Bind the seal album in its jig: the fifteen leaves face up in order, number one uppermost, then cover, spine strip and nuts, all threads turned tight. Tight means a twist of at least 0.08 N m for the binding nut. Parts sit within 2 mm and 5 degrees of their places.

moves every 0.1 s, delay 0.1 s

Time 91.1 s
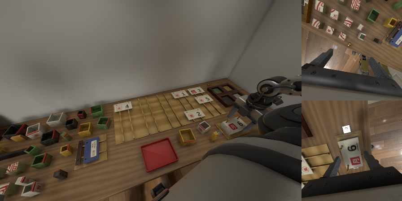C545 R600605321500600500532500405071e615504269 L398582245500600500586500552110e380527175 E469545

R487477533e501509514
R483487545499501500500e501519530
R481495551e499525539
R479500552500501500500
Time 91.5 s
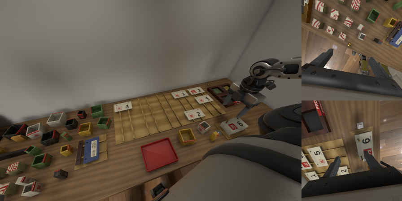C545 R595597336500600499531500405071e615506274 L398582245500600500586500551110e380527175 E469545

R479501552501502500500
R480502552
R481505551
R483514544
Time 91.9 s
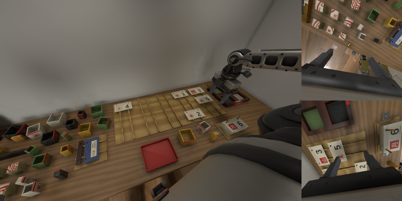C545 R586598358500600500529500404071e612519292 L398582245500600500586500551110e380527175 E469545

R487521534500501500500
R493522519
R498519507
R501511500
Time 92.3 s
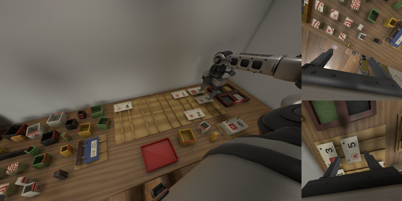C545 R581606370500600499528499404071e605531305 L398582245500600500586500552110e381527175 E469545

hold
R500500500
hold
R500502500
R500510500
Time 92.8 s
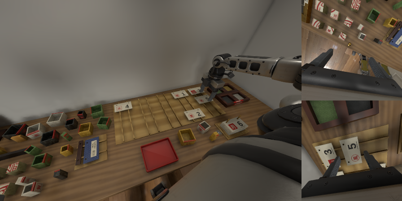C545 R581608370500600500528500404071e604531305 L398582245500600500586500552110e380527175 E469545

R500517500
R500517500
R500512500
R500506499
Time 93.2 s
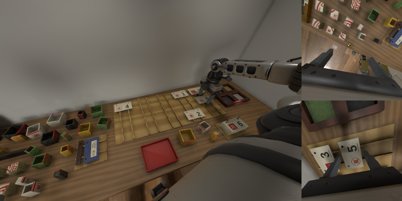C545 R582614370500600499528500404071e603533306 L398582245500600500586500552110e380527175 E469545

R500502500
hold
R500500500501500500483
hold
hold
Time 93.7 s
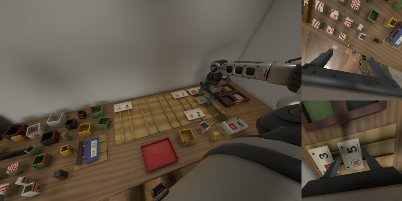C545 R581615370500600500528500404070e603534307 L398582245500600500586500552110e380527175 E469545

hold
R500498500
R500488500
R500475499
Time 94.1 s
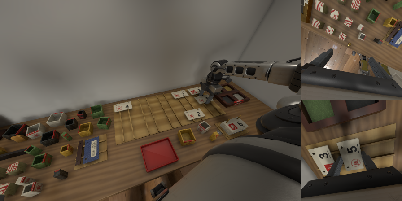C545 R581614370500600500528500404057e603533306 L398582245500600500586500552110e380527175 E469545

R504464491
R508460480
R513470467499499500500
R517485455e518469464
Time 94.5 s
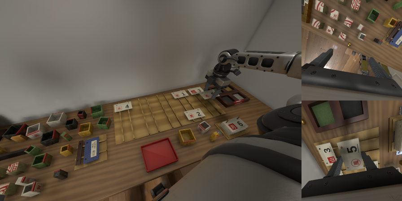C545 R584599365500600501528501404057e608526301 L398582245500600500586500552110e380527175 E469545

R519496450499499500500e516469459
R520499449e512469458
R520501448500499500500e507470460
R519501449e504472459
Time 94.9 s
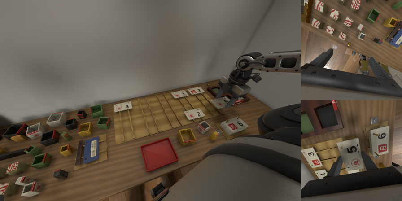C545 R592597343500600500530500405057e614513284 L398582245500600500586500552110e380527175 E469545

R518501453499499500500e501477464
R516503459499499500500e500482467
R512506471
R507508482
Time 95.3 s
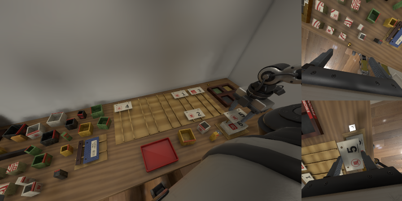C545 R599598324500600500531500405057e615503268 L398582245500600500586500552110e380527175 E469545

R503505492
R501502498
hold
R500500500
R500500500
R500501500
R500503500
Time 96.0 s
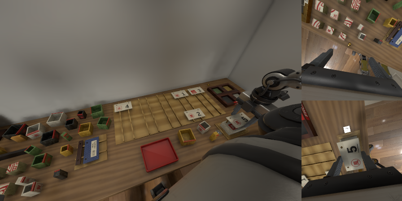C545 R600600321500600500531500405057e615501266 L398582245500600500586500552110e380527175 E469545

R500506500
R500507500
hold
hold
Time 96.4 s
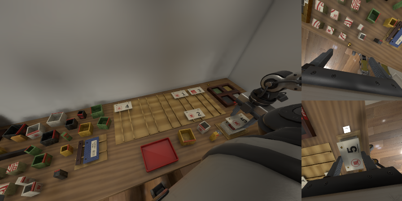C545 R600602321500600500531500405057e615502267 L398582245500600500586500552110e380527175 E469545

R500500500
hold
R500502500
R500510500
R500517500
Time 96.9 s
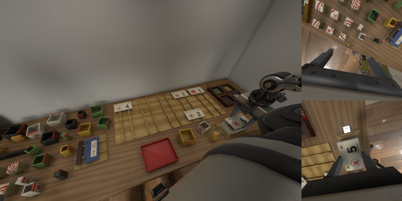C545 R600603321500600500531500405057e615502267 L398582245500600500586500552110e380527175 E469545

R500514500
R500506500500500500514
R500501500
hold
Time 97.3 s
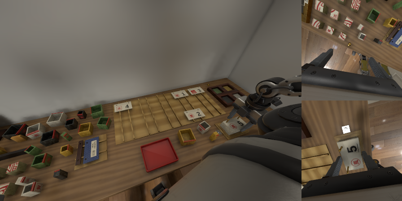C545 R600608321500600500531500405072e615504270 L398582245500600500586500552110e380527175 E469545

hold
R500498500
R500488500
R496478501
R481475504
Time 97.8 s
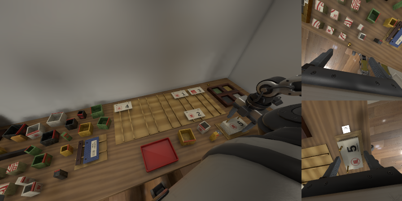C545 R600606321500600500531500405071e615503269 L398582245500600500586500552110e380527175 E469545

R464479508
R453488511e501508516
R448496512
R447500513
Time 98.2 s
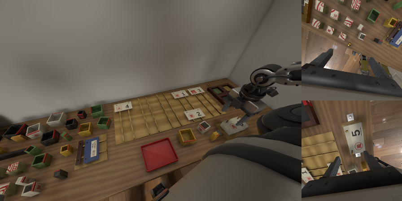C545 R587597324500600500531500405071e615503271 L398582245500600500586500552110e381527175 E469545

R446501513
R446500513
R447500513
R447500512
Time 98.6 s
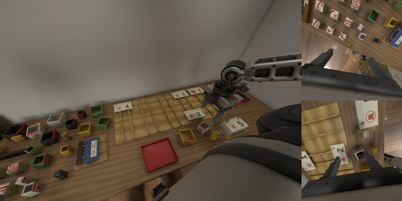C545 R564597330501600500531499405071e613513286 L398583245500600500586500551110e380527175 E469545

R447500512
R446500513
R446500513501501501500
R447500513
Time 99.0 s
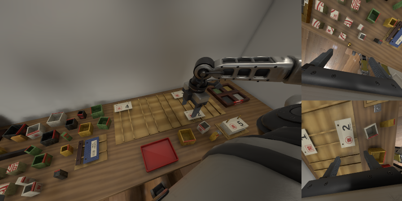C545 R542597335501600499531499405071e605529304 L398582245500600500586500551110e380527175 E469545

R447500513e458531535
R446501512500500500500
R446500512
R447500512
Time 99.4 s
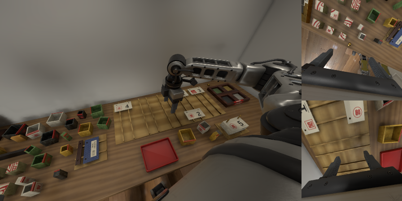C545 R519597341500600500530500405071e588543319 L398582245500600500586500552110e380527175 E469545

R447500513
R446500512
R446500512
R447500512
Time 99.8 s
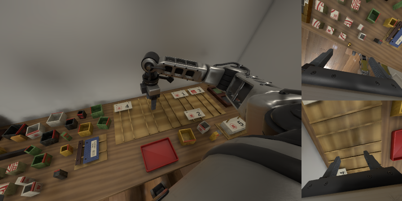C545 R496597346500600500530500405071e565550328 L398582245500600500586500552110e380527175 E469545

R447501512500501500500
R447502513
R448505513
R456513511
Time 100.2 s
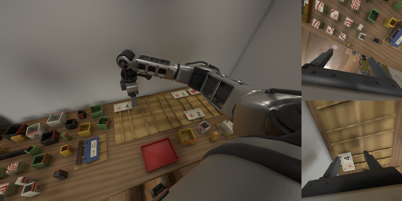C545 R473597351501600499529499404071e542550331 L398582245500600500586500552110e380527175 E469545

R466521508
R481523505
R493520502
R500512501
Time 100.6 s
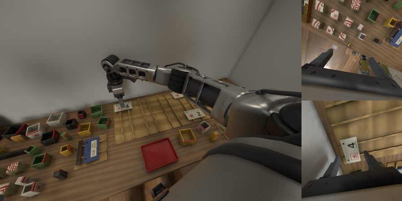C545 R458605355501600499529499404071e525551328 L398582245500600500586500551110e381527175 E469545

hold
hold
hold
R500510500
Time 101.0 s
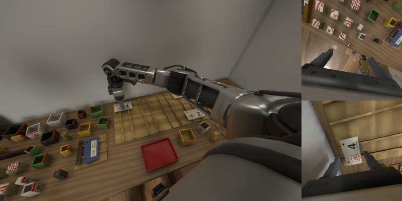C545 R458608355500600500529500404071e525552328 L398582245500600500586500551110e380527175 E469545

R500518500
R500518500
R500512500
R500506500
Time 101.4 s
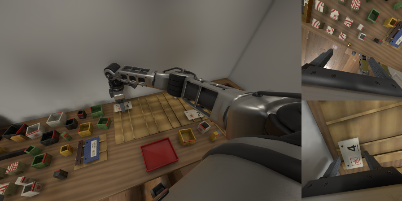C545 R458613355501600500529500404071e524554327 L398582245500600500586500552110e381527175 E469545

hold
R500500500
R500500500500500500483
hold
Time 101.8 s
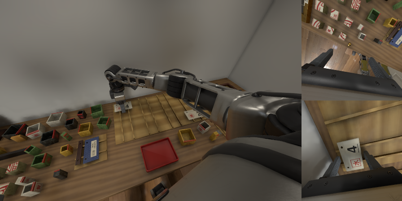C545 R458615355500600500529500404071e524555327 L398582245500600500586500552110e380527175 E469545

hold
hold
R500498500
R500488500
R502476499
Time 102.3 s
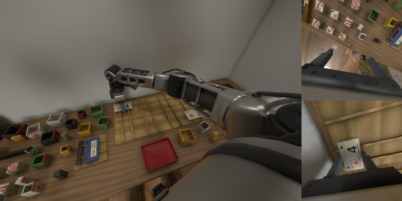C545 R458614355500600500529500404057e524554327 L398582245500600500586500552110e380527175 E469545

R509464498
R520459496
R535470492
R547486489
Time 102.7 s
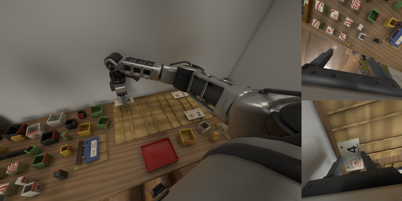C545 R464599353500600500529500404057e530550330 L398582245500600500586500552110e381527175 E469545

R553496487
R554499487
R554501487
R554502487
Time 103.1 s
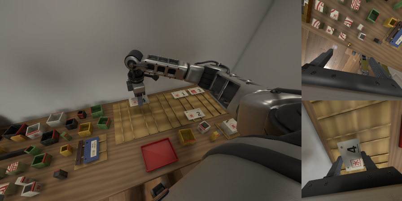C545 R486597348500600500529500404057e553550331 L398582245500600500586500552110e380527175 E469545

R554502487
R554501488500499500500
R553500487
R553500487
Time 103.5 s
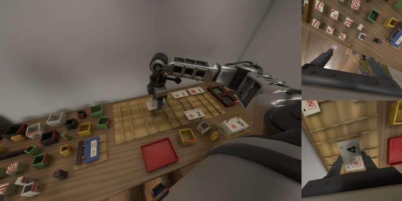C545 R509597343500600501530501405057e576547325 L398582245500600500586500552110e380527175 E469545

R553500488
R554500488
R553500487
R553500487
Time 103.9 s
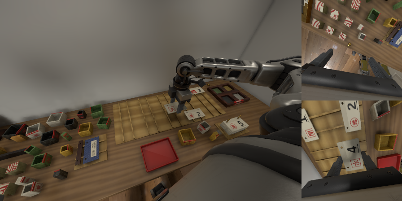C545 R532597337500600501530501405057e597538313 L398582245500600500586500552110e380527175 E469545

R553500488499499500500
R554500488
R554500488
R553500488
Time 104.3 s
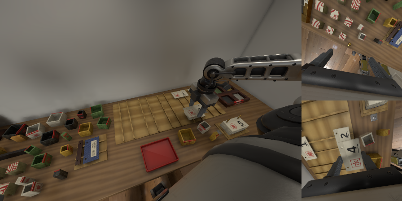C545 R555597332499600500531500405057e610521296 L398582245500600500586500552110e380527175 E469545

R553500487500500499500
R554500488
R554500488
R553500488
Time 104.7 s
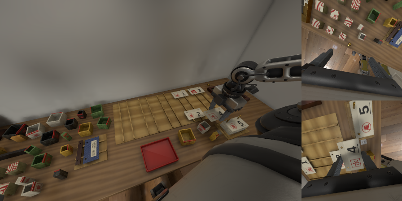C545 R578597327500600500531500405057e614506279 L398582245500600500586500552110e380527175 E469545

R549501488e501489473
R543503490
R531506493
R518508496
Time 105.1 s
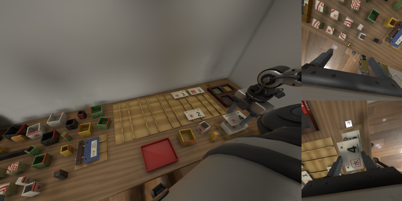C545 R597599322500600500531500405057e614500267 L398583245500600500586500551110e380527175 E469545

R508506498
hold
hold
hold
R500501500500499500500
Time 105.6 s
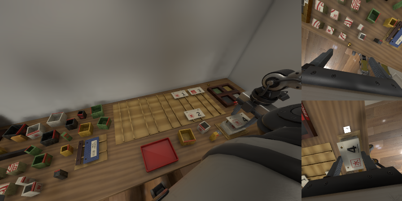C545 R600600321500600500531500405057e614500267 L398583245500600500586500552110e380527175 E469545

R500503500
R500505500
R500507500
hold
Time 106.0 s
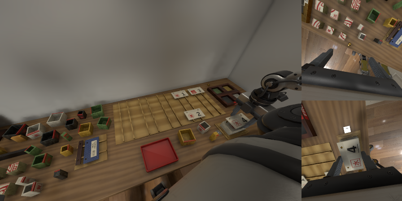C545 R601602321500600500532500405057e614501267 L398583245500600500586500552110e380527175 E469545

hold
hold
R500508500
R500514500
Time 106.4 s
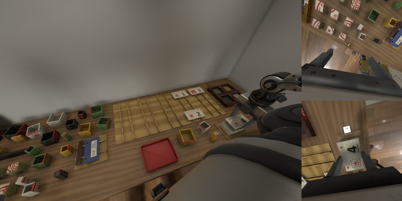C545 R601603321500600500532500405057e614501268 L398583245500600500586500552110e380527175 E469545

R500512500
R500506500500500500514
hold
hold
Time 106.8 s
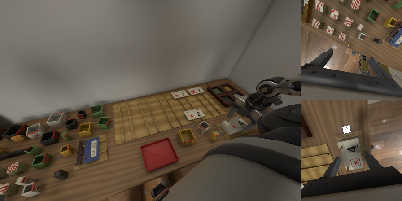C545 R600607321500600500532500405071e615503271 L398583245500600500586500552110e380527175 E469545

hold
R500498500
R500488500
R498479504
R493477519
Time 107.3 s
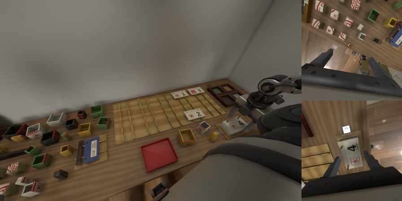C545 R600603322500600500532500405071e614501269 L398583245500600500586500552110e380527175 E469545

R487481535
R484489546500501500500e501519529
R482496549e500526535
R481500550e497529538
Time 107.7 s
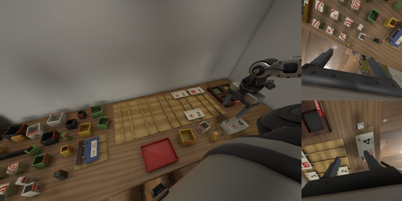C545 R595597337500600500531500405071e615505275 L398583245500600500586500551110e380527175 E469545

R481501550500501500500e493530539
R482501551
R482500551501501500500
R482500550501501500500
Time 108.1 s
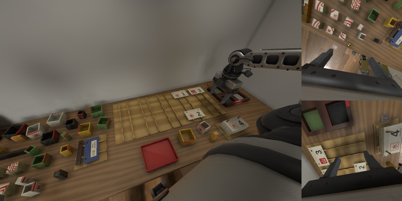C545 R587597358500600499530499405071e612518292 L398582245500600500586500551110e380527175 E469545

R482500550
R482502551
R483506549501501499500
R485514541
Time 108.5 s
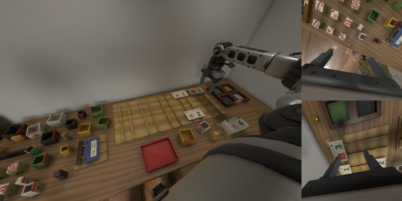C545 R579598380499600499529500404071e601533309 L398582245500600500586500552110e380527175 E469545

R489521531
R495522518
R499518507501500500500
R501510501
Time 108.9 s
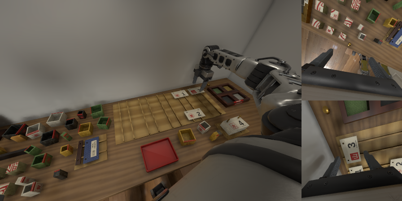C545 R575606390500600500528500404071e587542320 L398582245500600500586500552110e381527175 E469545

hold
hold
R500500500
R500502500
R500510500
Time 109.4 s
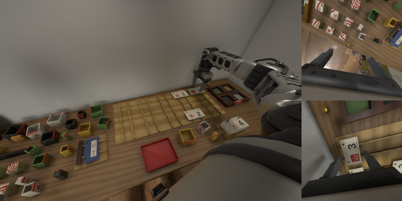C545 R575608391500600500528500404071e587543320 L398582245500600500586500552110e380527175 E469545

R500517500
R500517500
R500512501
R500506500
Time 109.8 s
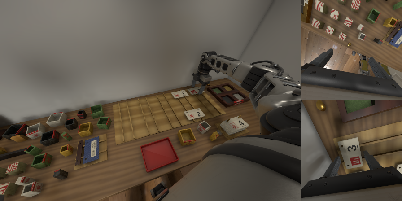C545 R575613391500600500528500404071e586545320 L398582245500600500586500552110e380527175 E469545

R500502500
hold
R500500500500500500483
hold
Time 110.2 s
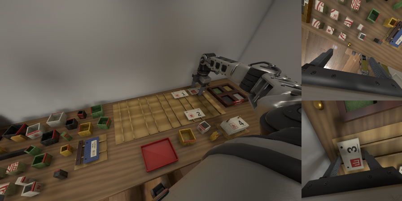C545 R575615391500600500528500404071e585546320 L398582245500600500586500552110e380527175 E469545

hold
hold
R500498500
R500488500
R501476499
